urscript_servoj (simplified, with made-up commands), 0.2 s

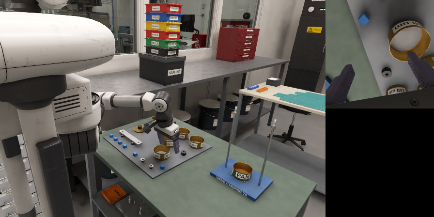R joints -69 84 86 133 104 89 122, 647 11 939, 25 -2 -97, 9 100 0, 85. Torso joints 667. Base. Camera 8 -515 1440, 69 62 -37, 68 -73 4
servoj([-1.2000, 1.4702, 1.5015, 2.3188, 1.8114, 1.5595, 2.1250])
rq_move(59)
set_torso([0.667])
set_base([0.000, 0.000, 0.0000])

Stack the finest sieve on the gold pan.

servoj([-1.3231, 1.4703, 1.5130, 2.3090, 1.8018, 1.5289, 2.2512])
